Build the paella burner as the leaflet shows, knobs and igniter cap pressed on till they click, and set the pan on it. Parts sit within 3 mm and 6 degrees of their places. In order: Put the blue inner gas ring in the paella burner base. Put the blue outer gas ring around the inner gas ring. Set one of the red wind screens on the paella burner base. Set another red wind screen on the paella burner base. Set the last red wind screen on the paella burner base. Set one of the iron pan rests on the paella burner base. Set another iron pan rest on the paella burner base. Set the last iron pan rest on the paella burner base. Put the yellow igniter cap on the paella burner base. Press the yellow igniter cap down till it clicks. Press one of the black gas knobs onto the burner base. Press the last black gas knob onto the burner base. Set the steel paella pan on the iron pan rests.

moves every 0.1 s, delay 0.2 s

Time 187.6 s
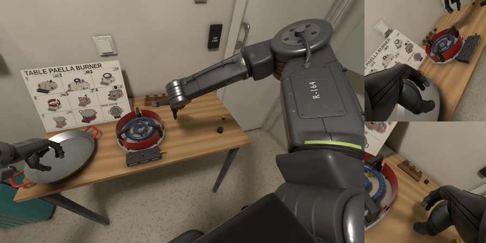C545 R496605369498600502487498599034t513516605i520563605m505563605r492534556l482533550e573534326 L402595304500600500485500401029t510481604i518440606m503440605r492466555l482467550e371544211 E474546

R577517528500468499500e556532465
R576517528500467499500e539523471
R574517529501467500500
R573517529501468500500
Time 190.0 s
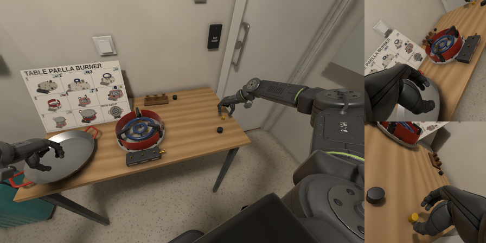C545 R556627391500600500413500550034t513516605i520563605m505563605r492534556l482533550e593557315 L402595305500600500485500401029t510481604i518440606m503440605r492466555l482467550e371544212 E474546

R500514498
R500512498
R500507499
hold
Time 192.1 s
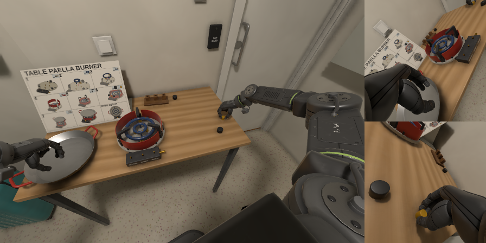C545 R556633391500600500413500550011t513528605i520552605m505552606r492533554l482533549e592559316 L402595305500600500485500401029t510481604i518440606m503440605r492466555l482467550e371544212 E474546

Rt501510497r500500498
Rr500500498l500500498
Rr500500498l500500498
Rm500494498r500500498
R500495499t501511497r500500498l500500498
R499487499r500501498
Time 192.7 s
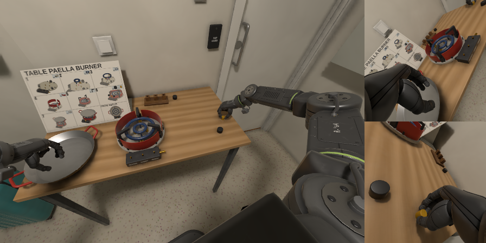C545 R556633391500600500413500550011t513528605i520551605m505552605r492533550l482533545e592559316 L402595305500600500485500401029t510481604i518440606m503440605r492466555l482467550e371544212 E474546

R495480496501498500500i499494498l500501499e504490499
R487476490500494500500t501512496m499494497r500501499l500501499e505486496
R475475482500489500500r500501499
R461477474500482500500t502513496m499493497l500501499
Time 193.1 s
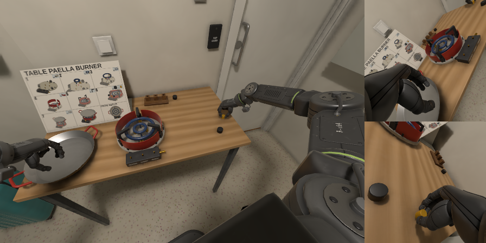C545 R555629391500600500413500549011t513528605i520551605m506552606r492534548l482533544e594556315 L402595305500600500485500401029t510481604i518440606m503440605r492466555l482467550e371544212 E474546

R449480467500477500500
R442485462500473500500r500501499
R438488459500471500500t501513496m500494498e488495511
R436490458499471500500e483495514
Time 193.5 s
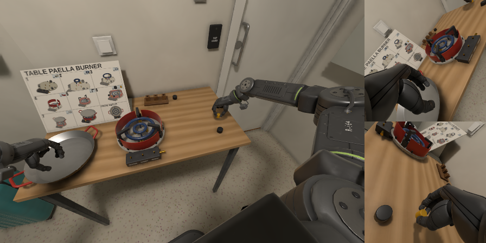C545 R541622382500600501405500530010t513528605i520551605m505551605r492535548l482535543e594554315 L401595305500600500485500401029t510481604i518440606m503440605r492466555l482467550e371544212 E474546

R436491458499470500500e478495517
R436492457499470500500e473496520
R435491457500470501500e468497521
R435491457500470501500e464497522
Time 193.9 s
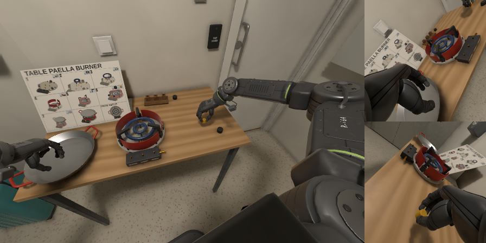C545 R520619369501600500400501497010t514528605i520551605m505551605r492536547l482535543e588552320 L402595305500600500485500401029t510481604i518440606m503440605r492466555l482467550e371544212 E474546

R435491457499470501500e458498523
R436492457499471500500e452498523
R436492458499471500500e449499521
R437492458500471500500e444500519
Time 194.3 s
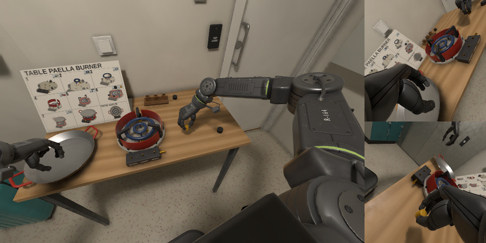C545 R498616355500600500407500463010t514528605i520551605m505551605r492536547l482535543e575551327 L402595305500600500485500401029t510481604i518440606m503440605r492466555l482467550e371544212 E474546

R437492458500471500500e440501516
R437494458500471501500e434503513
R441498460500473501500e435504508
R448504465500476501500
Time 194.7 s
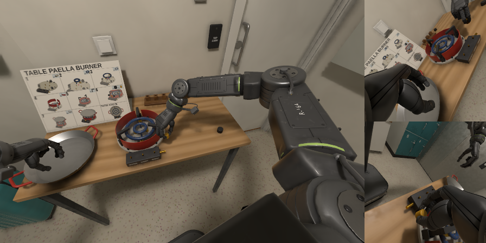C545 R474614340501600500428501431010t514528605i520551605m505551605r492536547l482535543e556550333 L402595305500600500485500401029t510481604i518440606m503440605r492466555l482467550e371544212 E474546

R460511472500481500500
R472516480500487501500
R484515488500492501500
Rt500512496r499501500
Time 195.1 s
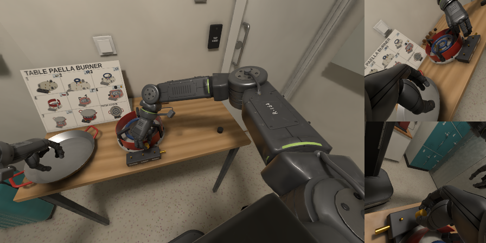C545 R460616331501600500445501416010t514528605i520551605m505551605r492536547l482535543e538554334 L402595304500600500485500401029t510481604i518440606m503440605r492466555l482467550e371544212 E474546

hold
hold
R501500499
hold
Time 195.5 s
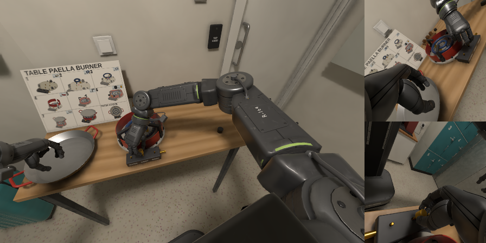C545 R457619329500600500450500414010t513528605i520551605m505552606r491536547l482535543e535556334 L402595304500600500485500401029t510481604i518440606m503440605r492466555l482467550e371544212 E474546

hold
hold
hold
R502500500
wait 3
R503500500501500499500
R503501501502499499500
R503503501
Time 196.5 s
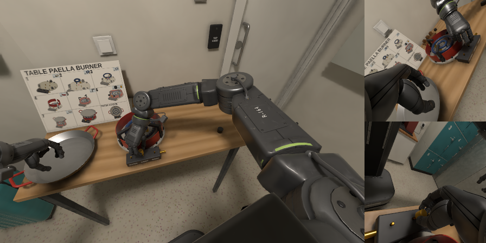C545 R457619329500600501450501414010t513528605i520551605m505552606r491536547l482535543e535556334 L402595304500600500485500401029t510481604i518440606m503440605r492466555l482467550e371544212 E474546

R502505500
R502506499
R501507499
R501507499
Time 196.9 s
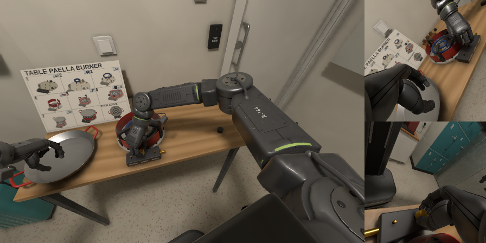C545 R458621330501600502450502413010t513528605i520551605m505552606r491536547l482535543e535556334 L402595304500600500485500401029t510481604i518440606m503440605r492466555l482467550e371544212 E474546

R501507500
R501507500
R501508500e498502499
hold
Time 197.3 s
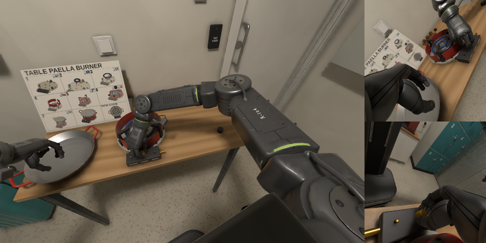C545 R458624330501600502450502413010t513528605i520551605m505552606r491536547l482535543e535558334 L402595304500600500485500401029t510481604i518440606m503440605r492466555l482467550e371544212 E474546

R501503499
hold
hold
Rt498496500i500502500m500503500
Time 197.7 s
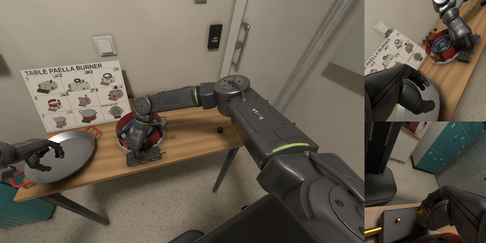C545 R457625330501600502450502413011t513528605i520551605m505551605r491536547l482535543e534558334 L402595305500600500485500401029t510481604i518440606m503440605r492466555l482467550e371544212 E474546

hold
Ri499503500
Rt500496500i499503500m501503500
Rt500496500i500502500m500503500
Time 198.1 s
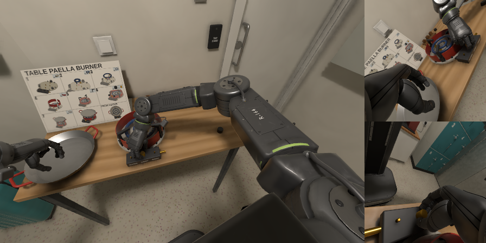C545 R457625330501600502450502413016t511525605i520553605m505554605r491536547l482535543e534558334 L402595305500600500485500401029t510481604i518440606m503440605r492466555l482467550e371544212 E474546

Rt499498500i500503500m499503500
Ri499503500
hold
hold
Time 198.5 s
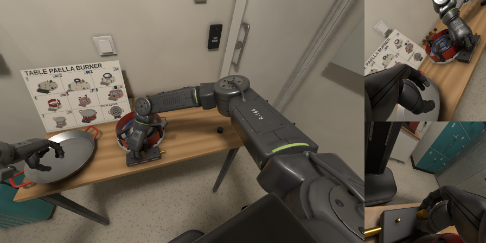C545 R457625330501600502450502413023t511522605i519556605m504557605r491536547l482535543e534558334 L402595304500600500485500401029t510481604i518440606m503440605r492466555l482467550e371544212 E474546

Ri499500500m499500500
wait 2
R502494500
R502488500
R501484500
R500483498
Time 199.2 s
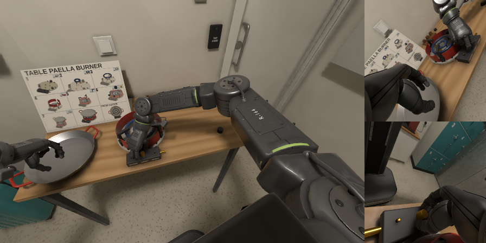C545 R458624330501600502450502413023t510522605i518557605m503557605r491536547l482535543e535557334 L402595304500600500485500401029t510481604i518440606m503440605r492466555l482467550e371544212 E474546

R497488491499500501500
R494495484498500501500
R495502485
R497507491
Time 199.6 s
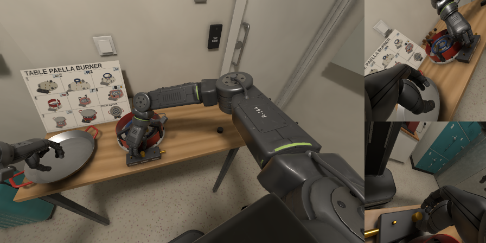C545 R457620327501600501450501413023t510522605i518557605m503557605r491536547l482535543e535556334 L402595304500600500485500401029t510481604i518440606m503440605r492466555l482467550e371544212 E474546

R500509496
R501509499
hold
R501507500t500501499
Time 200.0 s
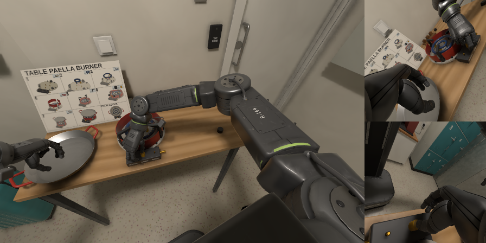C545 R455621325500600500450501413023t511522605i518557605m503557605r491536547l482535543e534557334 L402595305500600500485500401029t510481604i518440606m503440605r492466555l482467550e371544212 E474546

hold
R501506500
R501502499t500500501e498498500
R501498499t500500501
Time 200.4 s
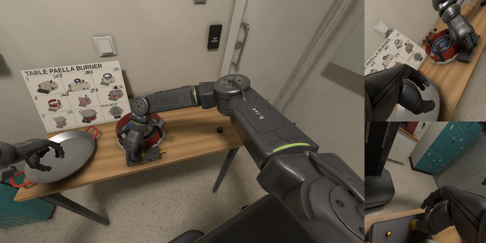C545 R455622326500600501450501413023t511522603i518557605m503557605r491536547l482535543e534557334 L402595305500600500485500401029t510481604i518440606m503440605r492466555l482467550e371544212 E474546

R501493499
R501490499
R502490499
R502494499
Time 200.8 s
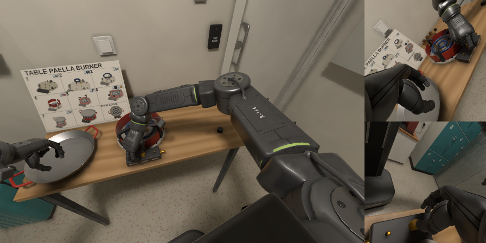C545 R455620325500600501450501413023t511522604i518557605m503557605r491536547l482535543e534555334 L402595305500600500485500401029t510481604i518440606m503440605r492466555l482467550e371544212 E474546

hold
hold
hold
hold
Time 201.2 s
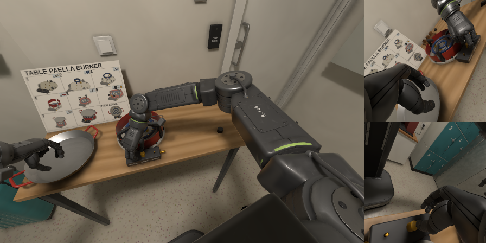C545 R456619325500600500450500413023t511522604i518557605m503557605r491536547l482535543e534555334 L402595304500600500485500401029t510481604i518440606m503440605r492466555l482467550e371544212 E474546

R502490499t502493500i502506500m502506500r500497508l501498507
R504481501500502500500t502488500i502511500m502511500
R513477505500506500500
R525480511500512500500l500500502
R541486519500519500500l500500501e551487500
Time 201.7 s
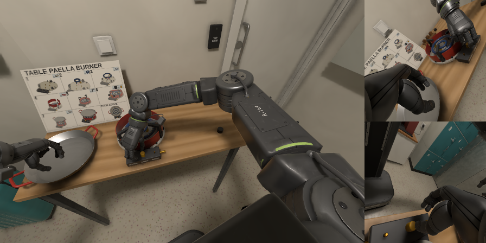C545 R456615326500600500449500414037t512515604i519565605m505565605r491533554l482533549e537552334 L402595304500600500485500401029t510481604i518440606m503440605r492466555l482467550e371544212 E474546

R554492526499526500500e565487496
R564499530499531500500
R570503532499534500500
R573506534500535500500
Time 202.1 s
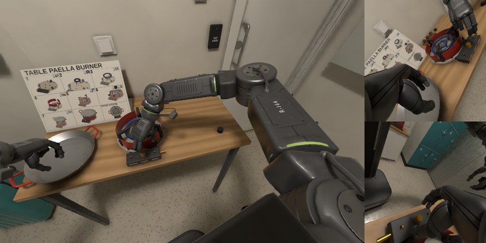C545 R470611332500600500431500428045t513510604i520568605m505568605r491533555l482533550e557548333 L402595304501600500485500401029t510481604i518440606m503440605r492466555l482467550e371544212 E474546

R573507534500536500500e572501471
R573508534500536500500e565501467
R573508534500536500500e557500465
R573508534500536499500
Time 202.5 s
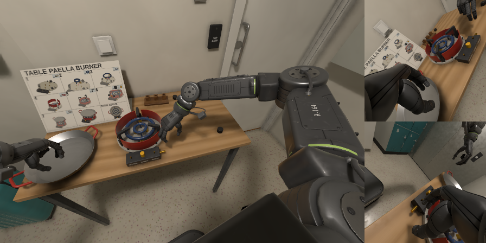C545 R494613344500600500408500462046t513510604i520568605m505568605r491533555l482533550e582549324 L402595304500600500485500401029t510481604i518440606m503440605r492466555l482467550e371544212 E474546

R573507534500536499500
R573508534500536499500
R572509534500535500500
R568512532500533500500
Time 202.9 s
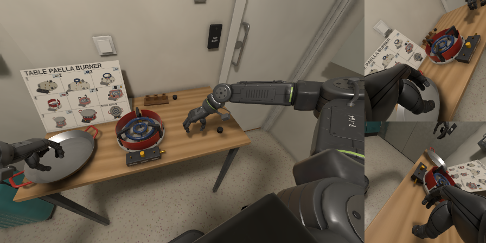C545 R521616357500600500400500509046t513510604i520568605m505568605r491533555l482533550e598550311 L402595305500600500485500401029t510481604i518440606m503440605r492466555l482467550e371544212 E474546

R561516529500530499500
R548520522500523499500
R534522516500517499500
R520517509
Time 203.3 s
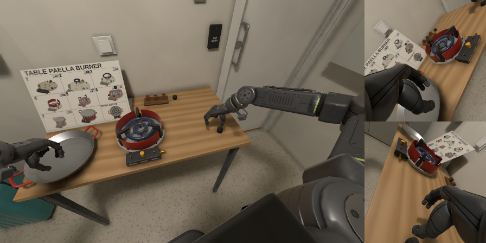C545 R540620366499600499408499540046t513510604i520568605m505568605r491533555l482533550e605553302 L401595305500600500485500401029t510481604i518440606m503440605r492466555l482467550e371544212 E474546

hold
hold
hold
hold
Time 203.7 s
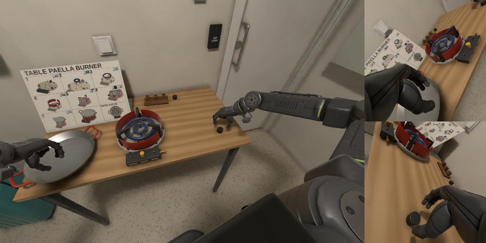C545 R547626369499600499413500550046t513510604i520568605m505568605r491533555l482533550e605554302 L401595305500600500485500401029t510481604i518440606m503440605r492466555l482467550e371544212 E474546

hold
hold
R498499499
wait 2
R499499499
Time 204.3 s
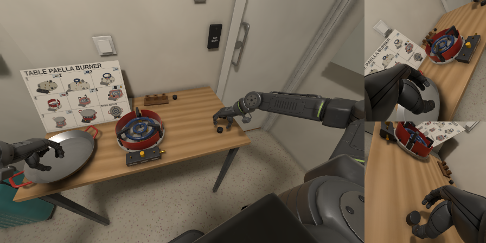C545 R547626369500600499413500550046t513510604i520568605m505568605r491533555l482533550e605554302 L401595305500600500485500401029t510481604i518440606m503440605r492466555l482467550e371544212 E474546

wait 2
R500504498501501500500
R500509498
R500513498
R500515499
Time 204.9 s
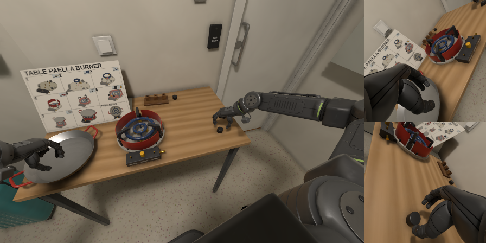C545 R547626369500600500414500550046t513510604i520568605m505568605r491533555l482533550e605554302 L401595305500600500485500401029t510481604i518440606m503440605r492466555l482467550e371544212 E474546

R500515499
R500512499
R500508499
hold
